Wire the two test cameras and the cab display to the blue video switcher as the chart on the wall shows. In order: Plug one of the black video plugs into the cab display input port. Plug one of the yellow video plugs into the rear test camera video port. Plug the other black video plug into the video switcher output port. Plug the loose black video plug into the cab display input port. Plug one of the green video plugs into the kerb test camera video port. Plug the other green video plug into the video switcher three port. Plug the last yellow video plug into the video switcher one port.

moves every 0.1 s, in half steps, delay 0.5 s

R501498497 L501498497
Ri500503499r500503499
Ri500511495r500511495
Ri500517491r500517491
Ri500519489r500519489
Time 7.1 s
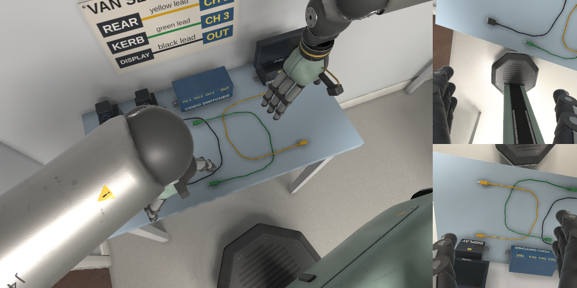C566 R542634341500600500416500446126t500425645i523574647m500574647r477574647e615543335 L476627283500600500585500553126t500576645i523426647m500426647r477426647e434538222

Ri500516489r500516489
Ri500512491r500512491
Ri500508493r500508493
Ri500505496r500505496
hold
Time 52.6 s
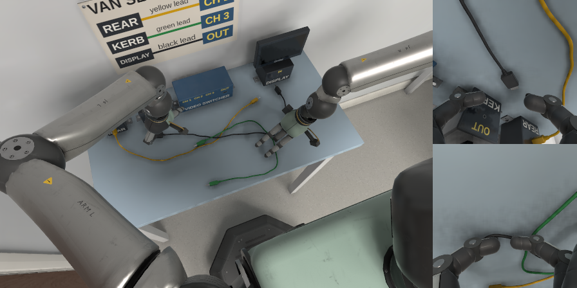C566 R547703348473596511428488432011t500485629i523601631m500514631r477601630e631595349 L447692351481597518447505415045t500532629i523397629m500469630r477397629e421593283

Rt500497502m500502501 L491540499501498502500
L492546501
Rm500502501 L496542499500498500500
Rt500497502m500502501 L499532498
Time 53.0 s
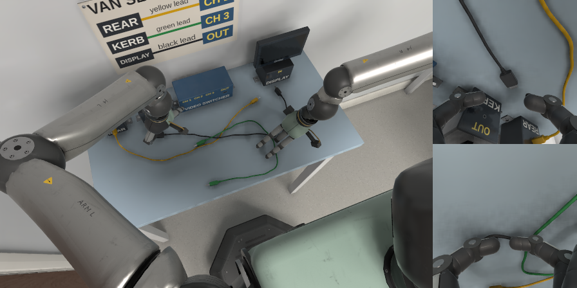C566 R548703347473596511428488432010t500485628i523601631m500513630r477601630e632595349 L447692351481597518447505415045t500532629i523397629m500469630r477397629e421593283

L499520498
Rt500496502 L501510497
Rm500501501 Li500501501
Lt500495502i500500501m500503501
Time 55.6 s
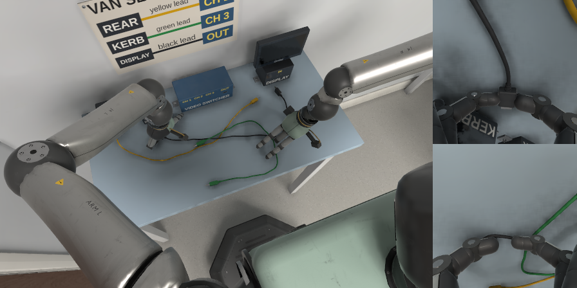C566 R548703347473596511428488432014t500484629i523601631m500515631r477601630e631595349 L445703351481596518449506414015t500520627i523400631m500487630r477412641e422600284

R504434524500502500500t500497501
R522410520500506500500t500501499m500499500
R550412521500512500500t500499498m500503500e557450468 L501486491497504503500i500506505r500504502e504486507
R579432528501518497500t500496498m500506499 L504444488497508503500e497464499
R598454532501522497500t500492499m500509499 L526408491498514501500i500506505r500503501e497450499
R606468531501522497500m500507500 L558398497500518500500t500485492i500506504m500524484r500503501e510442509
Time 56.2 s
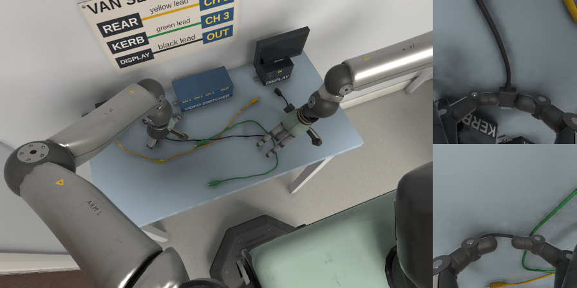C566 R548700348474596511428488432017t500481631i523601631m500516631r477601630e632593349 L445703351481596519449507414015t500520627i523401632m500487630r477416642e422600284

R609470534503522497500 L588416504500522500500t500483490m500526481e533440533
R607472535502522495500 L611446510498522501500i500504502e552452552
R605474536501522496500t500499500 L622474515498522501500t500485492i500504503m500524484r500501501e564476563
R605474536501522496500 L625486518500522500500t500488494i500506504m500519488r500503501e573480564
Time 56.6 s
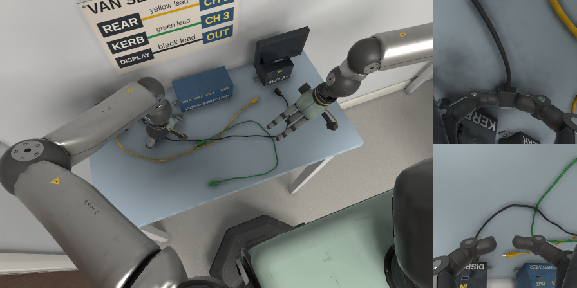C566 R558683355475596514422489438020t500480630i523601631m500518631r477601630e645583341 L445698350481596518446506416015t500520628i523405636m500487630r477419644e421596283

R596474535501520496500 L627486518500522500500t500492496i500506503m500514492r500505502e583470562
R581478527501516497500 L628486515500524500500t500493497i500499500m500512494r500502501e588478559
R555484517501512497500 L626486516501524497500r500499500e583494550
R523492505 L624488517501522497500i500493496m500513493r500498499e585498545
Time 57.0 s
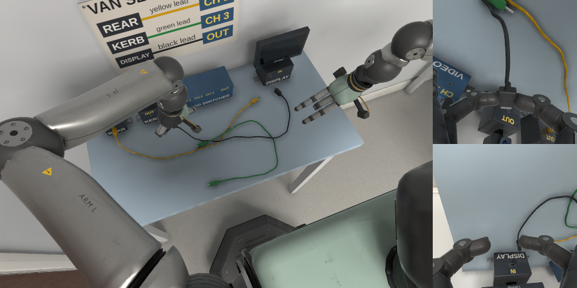C566 R582676363480596519413492452033t500473629i523601631m500524631r477601630e664585326 L463681351484596521434506425015t500520628i523412640m500487630r477422645e426584288

R502496499 L613494520499522498500e586502540
L593504529499524498500e579506532
L544524536501524497500e540518518
L468550536502522499500t500491496i500499499m500514492r500499499e478542499
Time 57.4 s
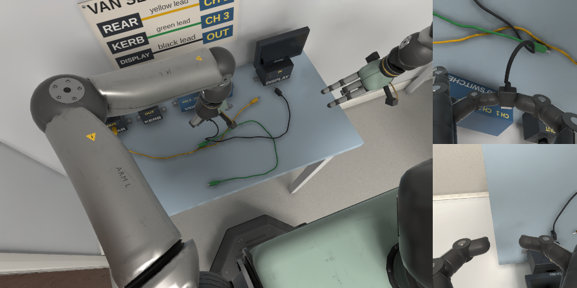C566 R603671370485596522407493465034t500473629i523601631m500524631r477601630e674589313 L491678355487596523422505438016t500520628i523419645m500487630r477425646e444579301

L432566536502520499500t500489495m500517490e454552490
L443570532501516497500t500487494m500519488
L472550522501510497500t500486492m500522485r500499500
L492522507500504500500t500484491m500524483
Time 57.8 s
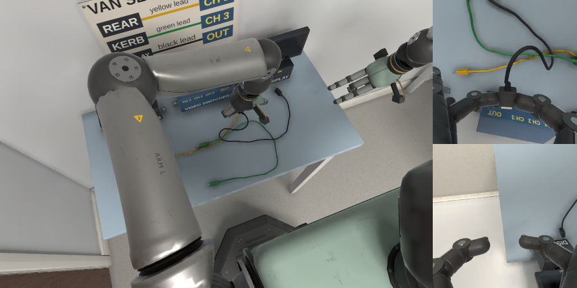C566 R606670371486596522406494467034t500473629i523601631m500524631r477601630e675590312 L515678360492597524412505452016t500520628i523413641m500487631r477424646e462579310

L500502500t500485491
Lt500488494i500497498m500519488r500503501
Lt500492496m500513493r500504502
L497500497r500502501
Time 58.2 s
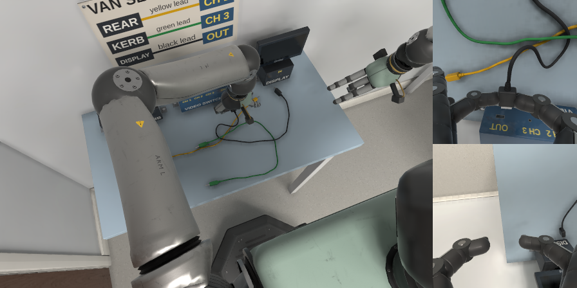C566 R606670371486597522406494467034t500473629i523601631m500524631r477601630e675590312 L508690368497597526406506466015t500520628i523415643m500487631r477423645e457588309

Li500496497r500499500
R497496497 L499500496
hold
hold
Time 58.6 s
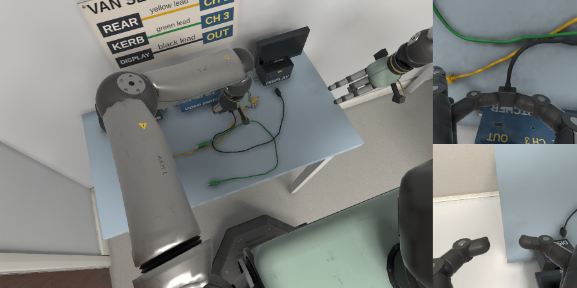C566 R607670371486596522406494467034t500473629i523601631m500524631r477601630e675590312 L507693370497597526406506467015t500520628i523416643m500487631r477423645e457590310

L497498497
hold
L500498500
L501496515501502502500
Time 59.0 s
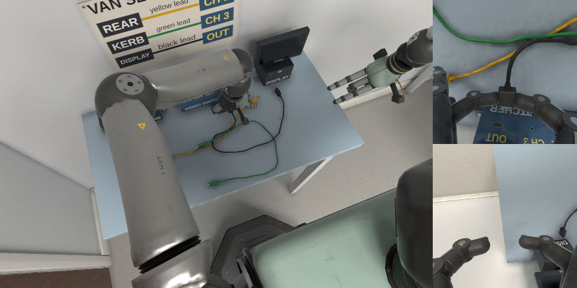C566 R606670371486597522406494467034t500473629i523601631m500524631r477601630e675590312 L507694370497597526406506467016t500520628i523417643m500487631r477424646e457591309

L499494528501504502500
L497494533499506504500
L496496531
L493496523501502502500
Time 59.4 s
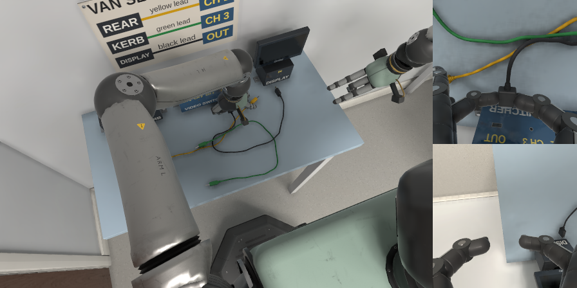C566 R606670371486596522406494467034t500473629i523601631m500524631r477601630e675590312 L506694370497597526406506467016t500520628i523417644m500487631r477423646e457591309

L493496515
hold
L498498501
hold
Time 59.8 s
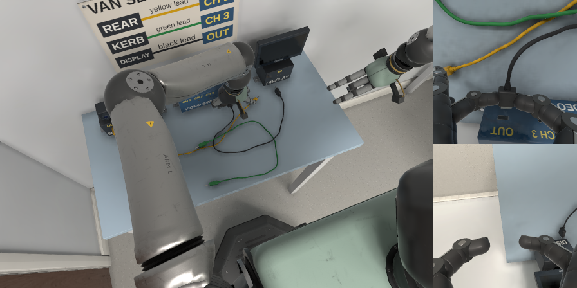C566 R606670371486596522406494467034t500473629i523601631m500524631r477601630e675590312 L506693376496597525405504470016t500520628i523417644m500487631r477423646e461591311

hold
hold
hold
hold
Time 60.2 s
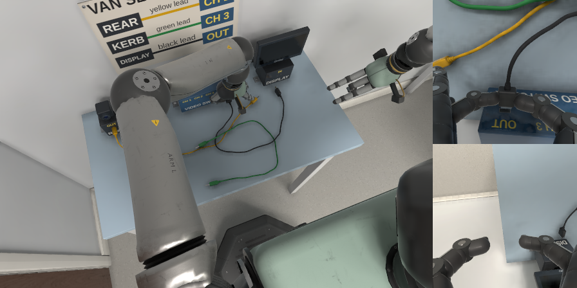C566 R606670371486596522406494467034t500473629i523601631m500524631r477601630e675590312 L505693379496597526404503471016t500520628i523417644m500487631r477423646e463591312

L499496498
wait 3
L498500501500502500500
L498502505
L496502508
L496500506
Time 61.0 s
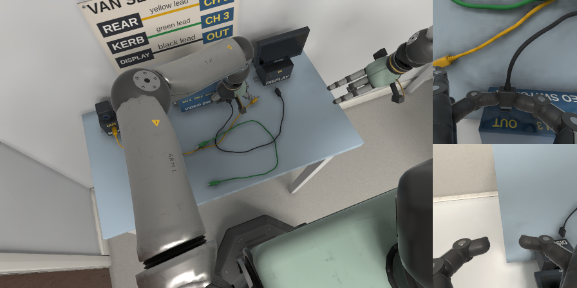C566 R606670371486596522406494467034t500473629i523601631m500524631r477601630e675590312 L505692380496597526404503471016t500520628i523417644m500487631r477423646e463591312

L496498506
L496498508
L498496505502500499500
Lt500491495i500494496m500516491r500499499
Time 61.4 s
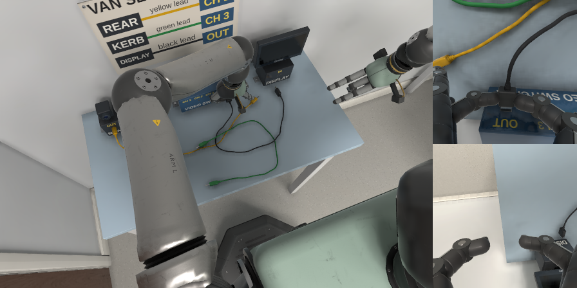C566 R606670371486596522406494467034t500473629i523601631m500524631r477601630e675590312 L505693380496597526404503472016t500520628i523417644m500487631r477423646e464591312

Lt500489494m500518489
L498498501t500487493m500521487
Lt500484491i500495497m500524483
L496498506503500501500t500483489m500527480
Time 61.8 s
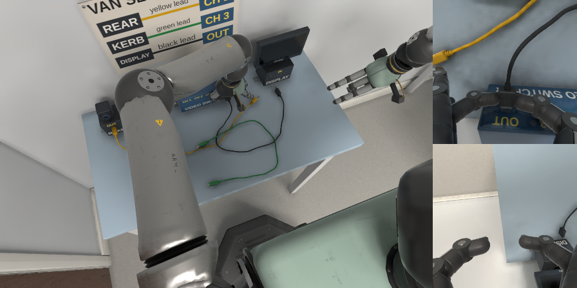C566 R606670371486596522406494467034t500473629i523601631m500524631r477601630e675590312 L505693382496597526404503472016t500520628i523417644m500487631r477423646e465592312

L494498513504500501500t500483490
L493498517504500501500
L492496520504500501500m500526481
R498500501 L491496518
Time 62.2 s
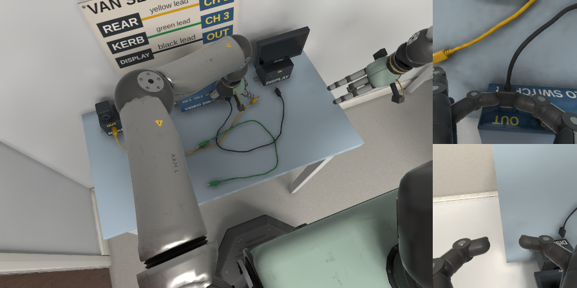C566 R606670371486596522406494467034t500473629i523601631m500524631r477601630e675590312 L505693382496596526404504471015t500520628i523416643m500487631r477423645e464592312

hold
hold
hold
L496498506
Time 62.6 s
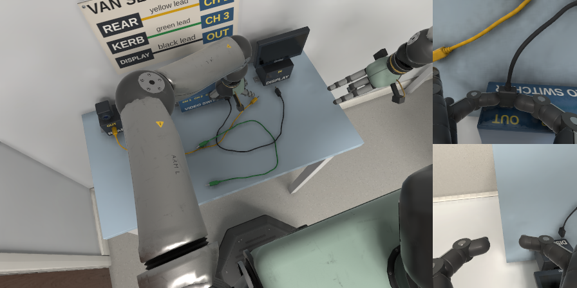C566 R606670371486596523406494467034t500473629i523601631m500524631r477601630e675590312 L504693383495596528404503472015t500520628i523412641m500487630r477422645e464592312

L498498501t500487493m500520487
L499498498t500496498m500508497
L501498496t500501500m500501500
Lm500499500
Lt500501500
Lt500501500m500499500
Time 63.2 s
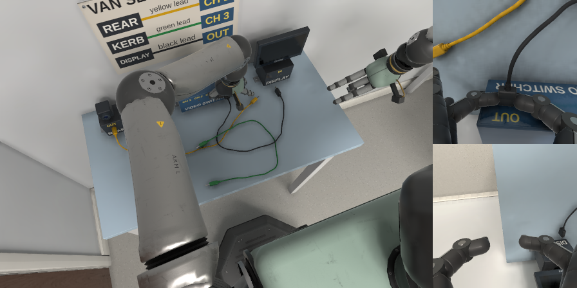C566 R606670371486596522406494467034t500473629i523601631m500524631r477601630e675590312 L504693384495596529404503472015t500519628i523412640m500487631r477422645e465592312

Lt500503500i500499499m500497500r500498499
Lt500507500i500495496m500491499r500491495
Li500491493m500492499r500486493
Lt500503501i500491493m500495500r500482489
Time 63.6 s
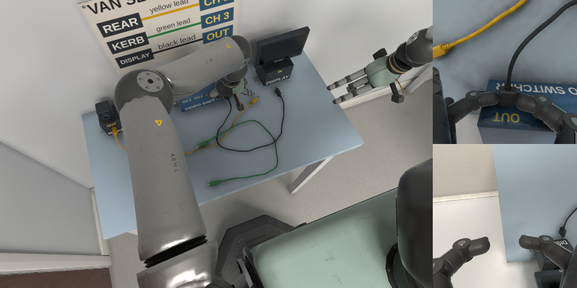C566 R606670372486596522406494467034t500473629i523601631m500524631r477601630e675590312 L504693384495596529404504472019t500521628i523412640m500485631r477422645e464592312

Lt500499501m500499500r500486491
R493500498t500499500m500502500 L500492494t500497501i500488491r500490492
R468508507502496499500t500496500m500505500 L505462479r500494495e495472498
R440518516502492499500m500505500 L508426461e482448491
R419526524499490498500 L501408442500500500500i500496496r500498498e466432480
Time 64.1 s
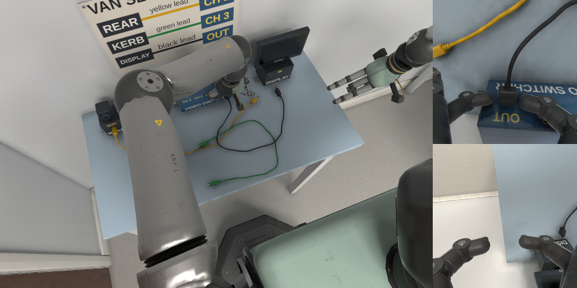C566 R606670372486596522406494467034t500473629i523601631m500524631r477601630e675590312 L504693384495596529404504472032t500527628i523410639m500478630r477412640e464592312

R410530527500490500500t500498500 L487414431498500501500i500497497e455442473
R404530529502488499500 L453434430i500497497r500499499e434456461
R408530527502488499500 L415462432i500497498e415472449
R403530527502488499500 L391482436e407480439
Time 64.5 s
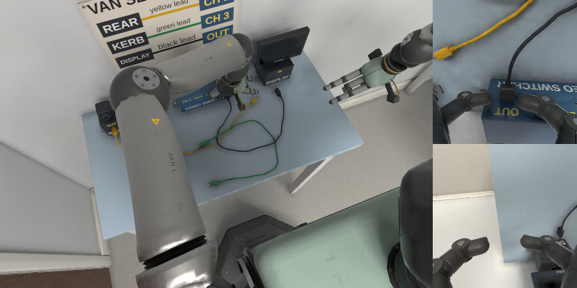C566 R601671373486596523406494465038t500471629i523601631m500527631r477601630e673589315 L505687381495596529404504472030t500525629i523401632m500477631r477399631e463590311

R403530527501488502500 L384492438496500501500i500497498
R408534527501488502500 L385496442
R412540528502490499500 L387498442
R424546524502490499500 L389496441498500501500
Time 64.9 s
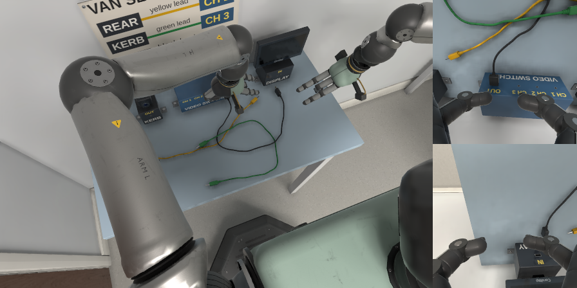C566 R582679379485597521410495457043t500469629i523601631m500530631r477601630e658583332 L499672367495596529404503472030t500524629i523400632m500477631r477398629e452577305

R442552516503490501500 L389494441e434500413
R467548507 L389494441498500501500e442502410
R487538500 L391494442e447510408
R492520496 L389496443498498501500e454514408
